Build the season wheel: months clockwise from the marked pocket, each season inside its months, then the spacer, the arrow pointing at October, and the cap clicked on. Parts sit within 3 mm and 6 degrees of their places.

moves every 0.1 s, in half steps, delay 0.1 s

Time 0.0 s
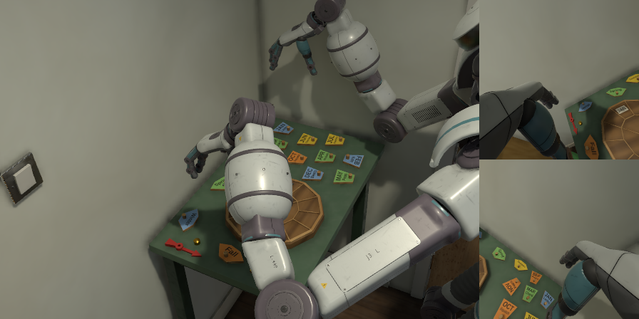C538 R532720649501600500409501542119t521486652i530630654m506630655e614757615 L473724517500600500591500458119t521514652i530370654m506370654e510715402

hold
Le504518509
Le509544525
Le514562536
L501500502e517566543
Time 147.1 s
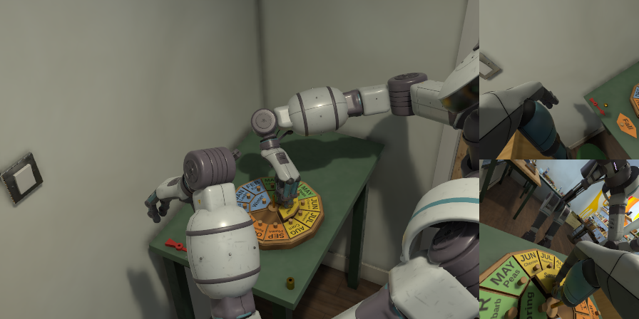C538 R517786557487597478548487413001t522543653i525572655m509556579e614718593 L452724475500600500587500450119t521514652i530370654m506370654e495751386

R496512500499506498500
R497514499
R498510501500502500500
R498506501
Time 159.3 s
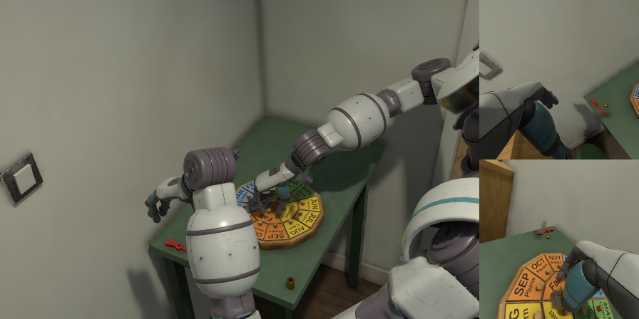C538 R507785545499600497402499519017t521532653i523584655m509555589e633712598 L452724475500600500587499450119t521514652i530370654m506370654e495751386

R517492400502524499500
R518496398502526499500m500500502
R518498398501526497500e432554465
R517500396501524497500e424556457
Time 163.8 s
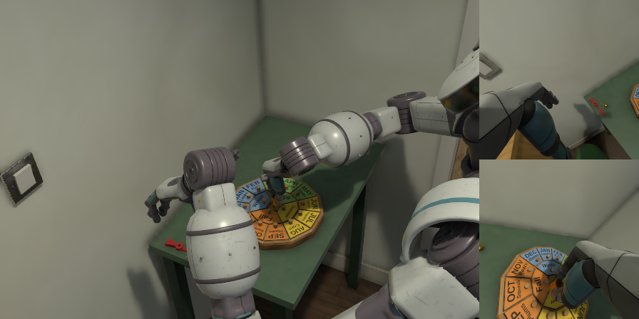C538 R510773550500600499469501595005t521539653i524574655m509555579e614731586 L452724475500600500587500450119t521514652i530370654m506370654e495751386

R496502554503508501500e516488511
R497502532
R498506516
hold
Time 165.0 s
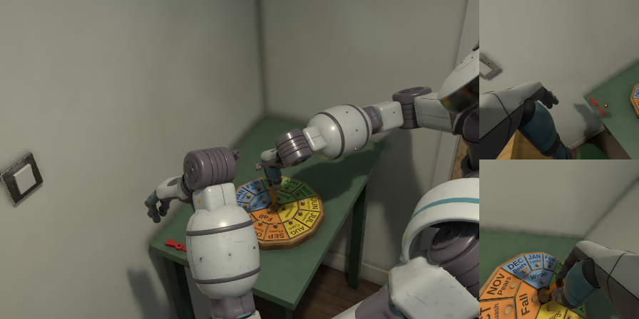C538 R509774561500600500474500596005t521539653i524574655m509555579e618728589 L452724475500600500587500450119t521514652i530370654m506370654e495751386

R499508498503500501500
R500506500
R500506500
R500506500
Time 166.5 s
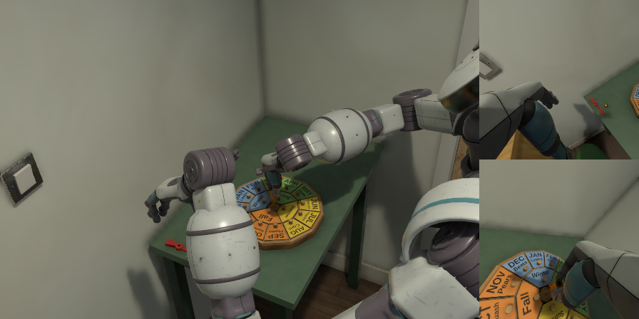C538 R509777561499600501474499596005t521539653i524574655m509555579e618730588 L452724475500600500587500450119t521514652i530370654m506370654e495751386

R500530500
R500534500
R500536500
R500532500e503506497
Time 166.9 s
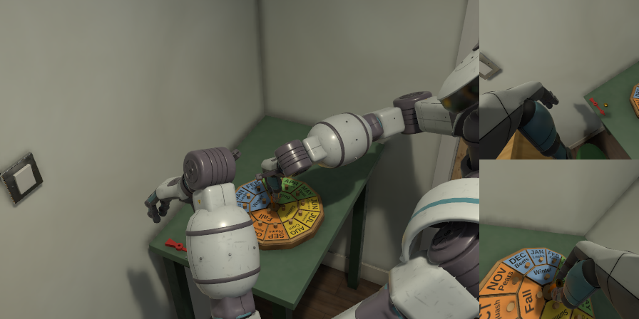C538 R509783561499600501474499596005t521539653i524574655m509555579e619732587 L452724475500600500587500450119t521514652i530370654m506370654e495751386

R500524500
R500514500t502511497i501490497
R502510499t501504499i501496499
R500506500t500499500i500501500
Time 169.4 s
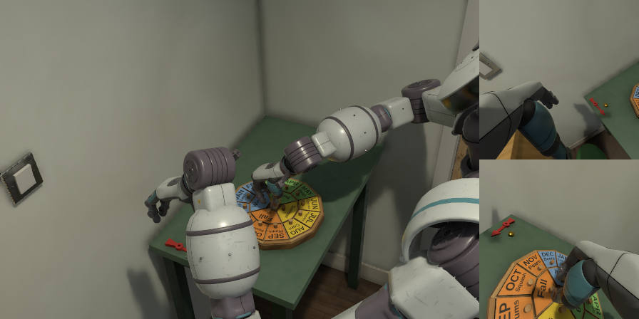C538 R505784554500600500426500567010t522537653i523579654m509554593e626725592 L452724475500600500587500450119t521514652i530370654m506370654e495751386

hold
hold
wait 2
R501512497
R501524497503500501500t500503500
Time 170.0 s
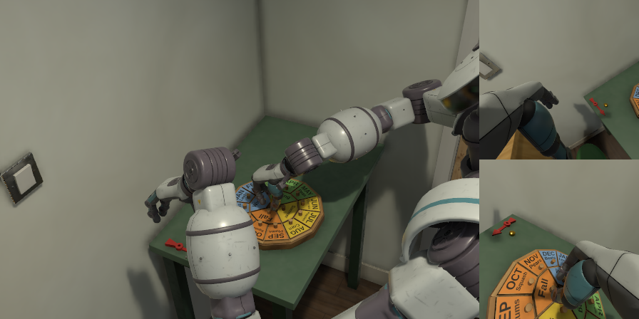C538 R505785554500600500425500567010t522537653i523579654m509554593e627725592 L452724475500600500587500450119t521514652i530370654m506370654e495751386

R502528499t500506500i500497501
R500522500t500506500
R500514500t500505500i501495500
R500508500t500500499i501493500
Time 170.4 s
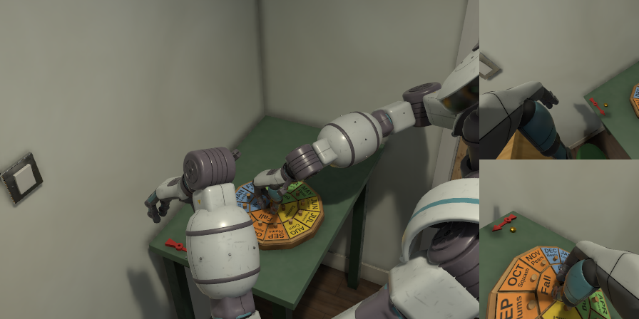C538 R505790554499600501425499567004t522541654i523577655m509554593e627727591 L452724475500600500587500450119t521514652i530370654m506370654e495751386

Ri501494500
Ri501494500
Rt500507499i500495498m500500499
Rt501513497i501492496m500500496
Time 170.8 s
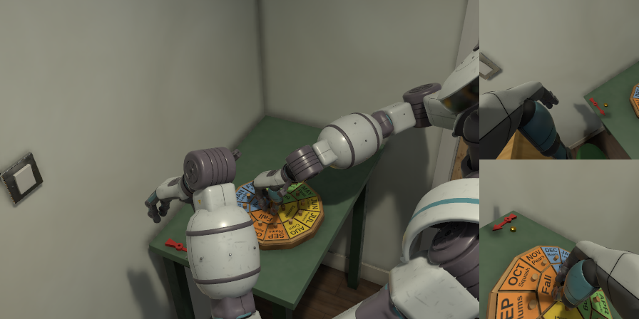C538 R505790554499600501425499567002t522540653i524571656m509554593e627728590 L452724475500600500587500450119t521514652i530370654m506370654e495751386

R502502499t501518495i502488495
R500494500498500501500t501515495m500500496
R501484502495502504500t501514496i502486495m500500496
R502476504488504508500t502513496m500500496e519482509
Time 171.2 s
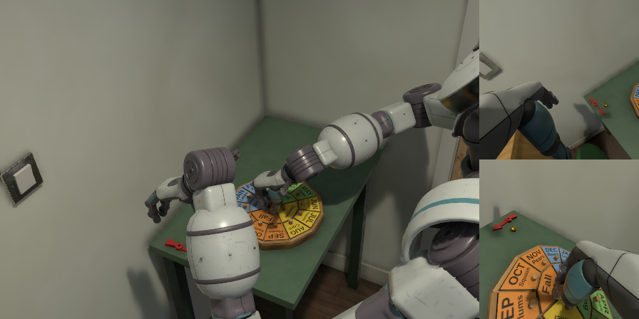C538 R505790554499600500425499567000t521544653i524572655m509555588e627728590 L452724475500600500587500450119t521514652i530370654m506370654e495751386

R503474503484504509500m500500496
R503482503486502508500
R504496500491502504500m500500496
R500504500
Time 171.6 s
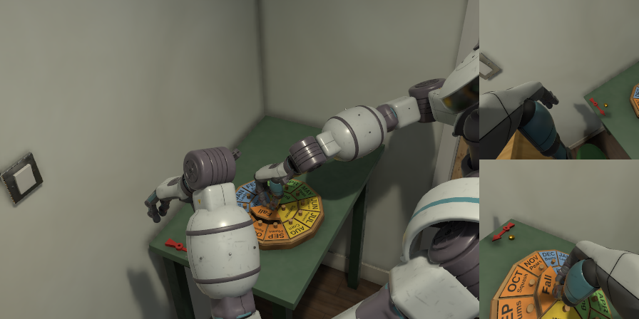C538 R505785554494600493427500569000t521544653i524572655m509555584e632725592 L452724475500600500587500450119t521514652i530370654m506370654e495751386

R498506501m500500497
R500506500m500501497
R500502500
hold
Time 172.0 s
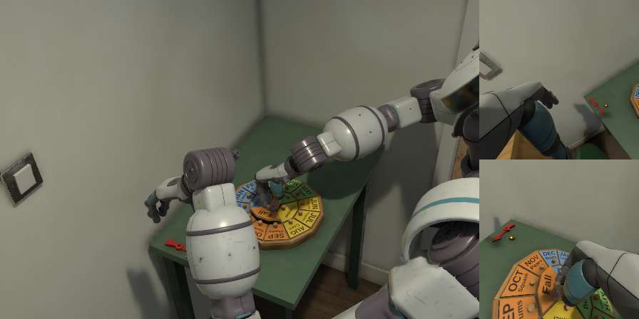C538 R505786554493599490428502569000t521544653i524572655m509555579e633725592 L452724475500600500587499450119t521514652i530370654m506370654e495751386

hold
hold
R500506500498500501500
R498512501496500502500
R501514502
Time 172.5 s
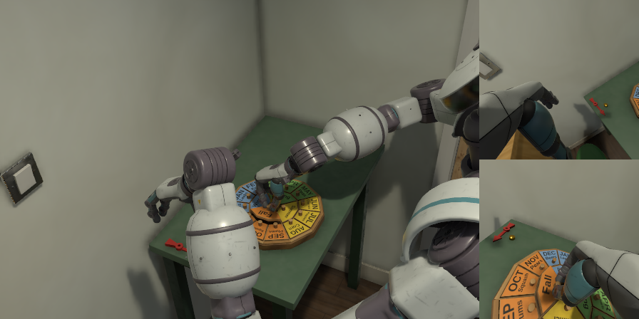C538 R505787554492599490428502569000t521544653i524572655m509556578e633725592 L452724475500600500587500450119t521514652i530370654m506370654e495751386

R501512502
R501508502
R501502502
R501500502505500496500
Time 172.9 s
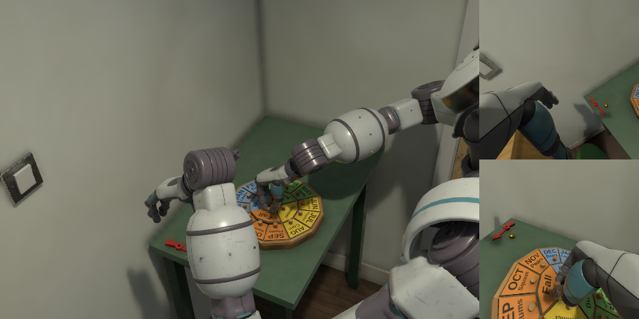C538 R505789554492599489428502569000t521544653i524572655m509556578e633726592 L452724475500600500587500450119t521514652i530370654m506370654e495751386

R499502498510500493500t502510498i502490497
R498504495514500492500t501503499i501497499
R497506493514500492500t500500499i500501500
R496504495511500495500t500499500
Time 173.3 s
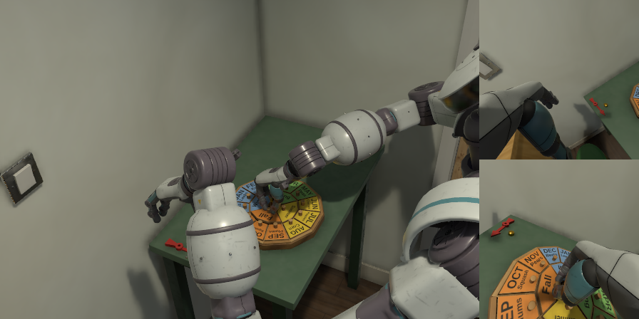C538 R505790554496600494428501569000t521543653i524572655m509556578e630727591 L452724475500600500587500450119t521514652i530370654m506370654e495751386

Ri499500500
Rt500499500i500501500
Rt500498500i500503500
Rt500495500i499507500m500498503
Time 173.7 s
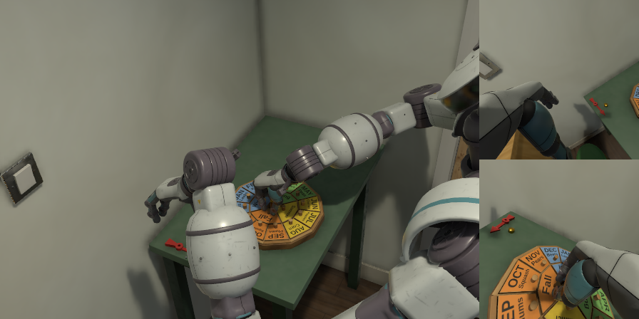C538 R505790554498600499428499569003t521541653i524574655m509556578e627728590 L452724475500600500587500450119t521514652i530370654m506370654e495751386

Ri499505500m500499505
Rt501500500i499500500m500499510
R497492499t501498500i500501500
R494480496t500495500i499505500m500501505
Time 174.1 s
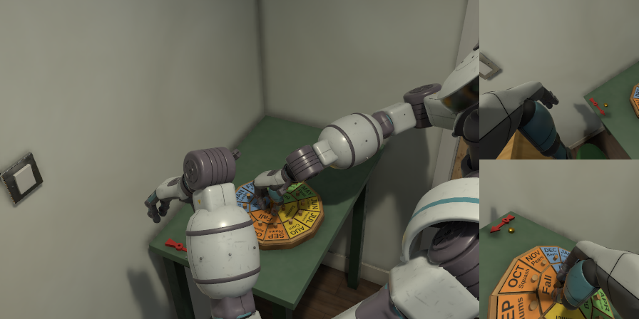C538 R505790554498600499428499569009t521537653i523579655m509554584e627728590 L452724475500600500587500450119t521514652i530370654m506370654e495751386

R474474490500488500500t500493500i499507500m500500503e476486506
R448476482499472498500m500500503
R428482475499460498500
R422488472500450500500m500500502
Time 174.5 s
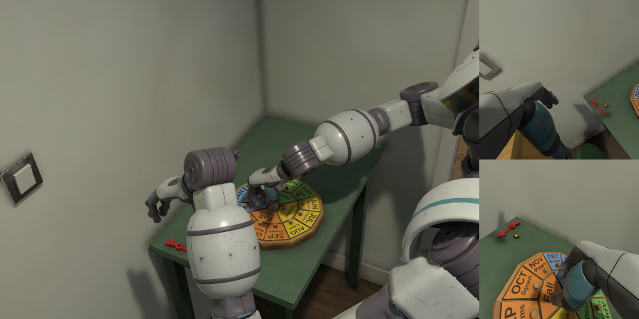C538 R499786552498600499421499562017t521531653i523585655m509554591e623726591 L452724475500600500587500450119t521514652i530370654m506370654e495751386

R422496472500446500500
R422498473500444500500e448480497
R422500473500444500500e443476495
R422500473501444502500e439476492
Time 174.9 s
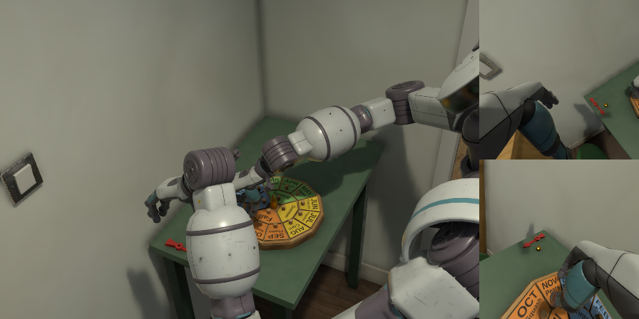C538 R483784546500600499404501528018t521531653i522585655m509554592e611723590 L452724475500600500587500450119t521514652i530370654m506370654e495751386

R422502473500444500500
R422500473498444501500
R422502472498444501500
R422504473499444503500
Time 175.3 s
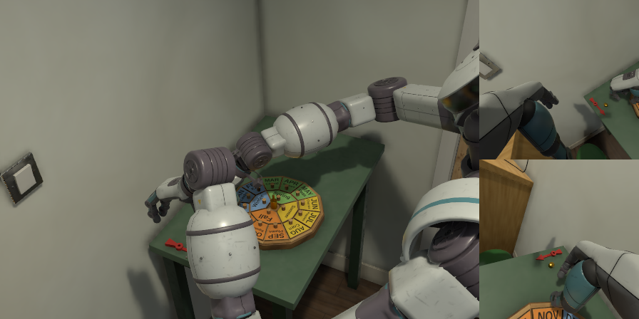C538 R466784540501600500401501488018t521531653i522585655m509554592e597718587 L452724475500600500587500450119t521514652i530370654m506370654e495751386

R422504473501444502500
R422506473500446500500
R422512472500446500500
R422518472501446502500
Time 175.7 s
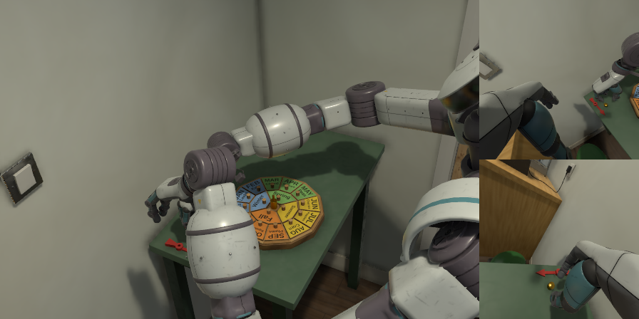C538 R450785535501600500414501449018t521531653i522585655m509554592e578716578 L452724475500600499587500450119t521514652i530370654m506370654e495751386

R434524475501454502500
R450530481501470502500
R471530489503486501500
R488522497503494501500
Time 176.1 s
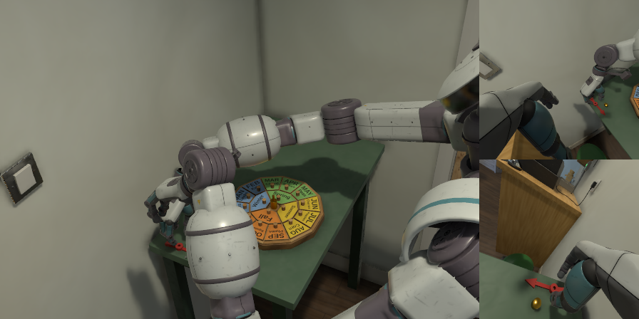C538 R436791529500600499434500425018t521531653i522585655m509554592e559719562 L452724475500600500587499450119t521514652i530370654m506370654e495751386

R498512501
hold
hold
hold
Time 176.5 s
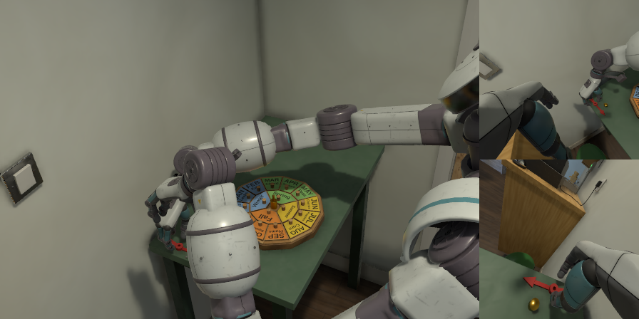C538 R434794529500600500436500423019t521531653i522585655m509554592e557720558 L452724475500600500587500450119t521514652i530370654m506370654e495751386

hold
hold
R500502500
R499512503
R497522503t500501500i500497499
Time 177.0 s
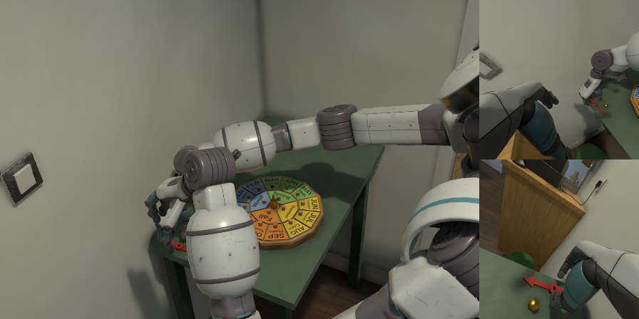C538 R434794529500600500436500423019t521531653i522585655m509554592e557720558 L452724475500600500587500450119t521514652i530370654m506370654e495751386

R497524503t500505500i501493500e495506494
R498520501i501495500e496504495
R499514498t500504500i501495500e498502496
R499508498t500503500i501494500
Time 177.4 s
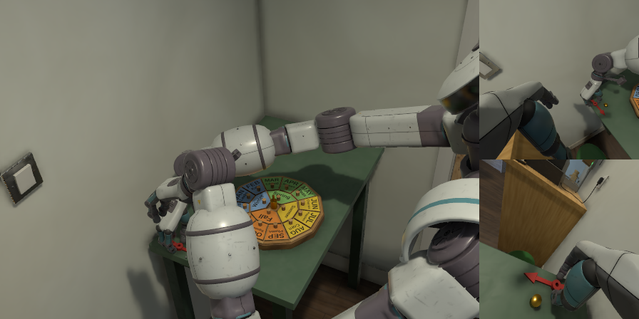C538 R434799529500600500436500423011t521535653i523579655m509554592e556722557 L452724475500600500587500450119t521514652i530370654m506370654e495751386

Rt500503500
Rt500499500i500497500
Rt500503499i500496498
Rt501506499i501494498m500500496
R503504503
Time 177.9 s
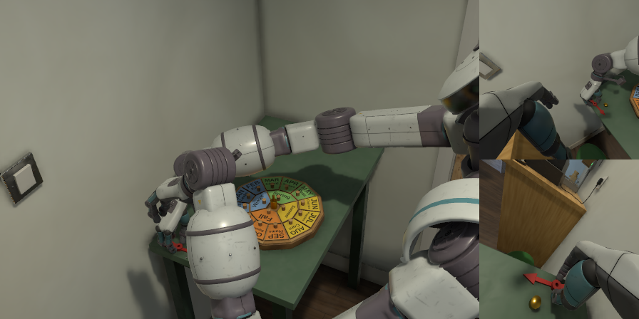C538 R433799529499600500436500423009t521536653i523577655m509554593e556721556 L452724475500600500587500450119t521514652i530370654m506370654e495751386

R503492503500502500500t500505499m500500496
R505476502500504500500t500505499i501494499m500500496
R511444506500516500500t500504499m500500496
R525422513500530500500t500503499i500497499m500500496
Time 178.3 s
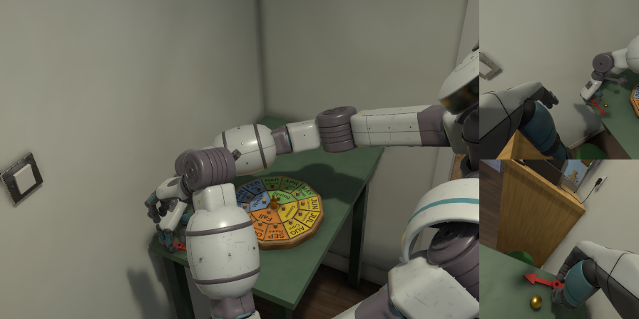C538 R434797529500600500435500424008t521537653i524576655m509554587e557721558 L452724475500600500587499450119t521514652i530370654m506370654e495751386

R547420521500542500500t501503499m500500498e571458586
R565432528500548500500
R579450535498552501500t501504499i501496499m500500501
R586464536496554500500t501505499
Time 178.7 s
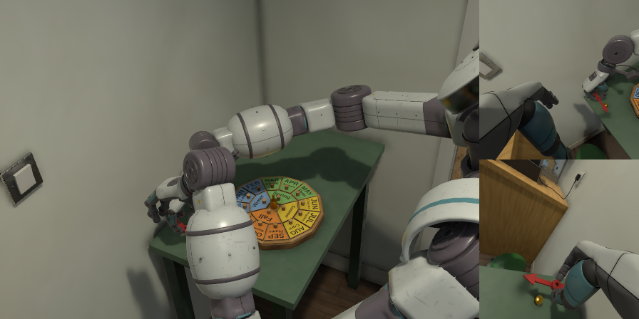C538 R443781534500600501417500445008t521537653i524576655m509554584e571713575 L452724475500600500587500450119t521514652i530370654m506370654e495751386

R589478537497554499500i501495499m500500499
R590482539497554499500t501506499m500501498
R592490540499554498500m500501497
R592496540500554500500e587502533
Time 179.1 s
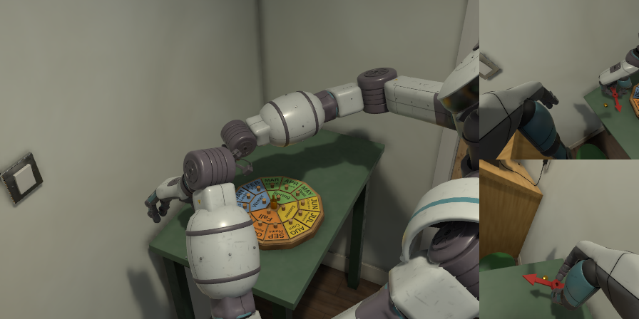C538 R459775540499600500403499476008t521537653i524576655m509554584e593710589 L452724475500600500587500450119t521514652i530370654m506370654e495751386

R592500540500554500500e582504527
R591500542499554498500e579506520
R590502541499554498500e573506516
R590502541499554498500e567504514
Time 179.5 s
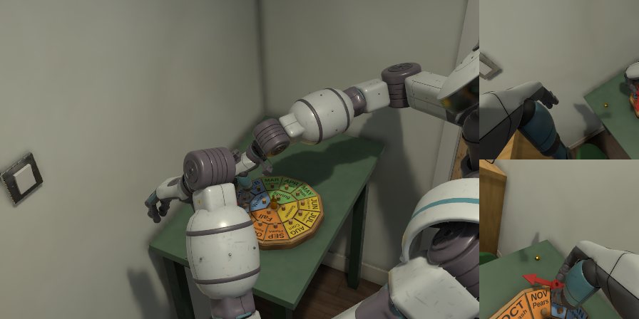C538 R481774550499600500402499520008t521537653i524576655m509555581e611711595 L452724475500600500587500450119t521514652i530370654m506370654e495751386

R592506540499552498500e564504511
R588502540501548497500e561500508
R571504532501534497500e549496507
R552508523501518497500e537494505
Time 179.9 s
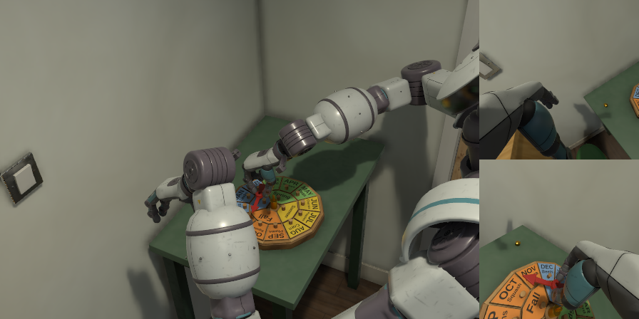C538 R501774558499600500416499555008t521537653i524576655m509555581e626712597 L452724475500600500587500450119t521514652i530370654m506370654e495751386

R531510515501508497500
R515508509t501503499i500496499
Ri500497499m500499502
R500502500499500498500
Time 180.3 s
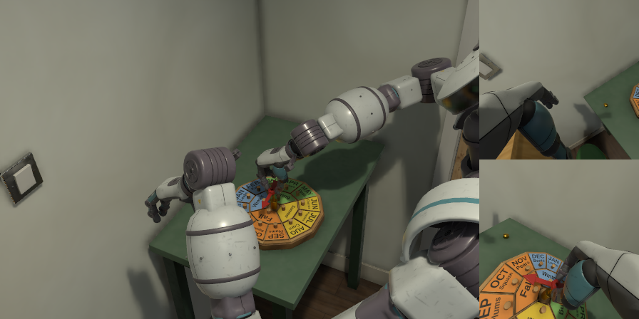C538 R509776562499600500422499562008t521537653i524576655m509555581e633711598 L452724475500600500587500450119t521514652i530370654m506370654e495751386

Rm500500503
hold
hold
hold
hold
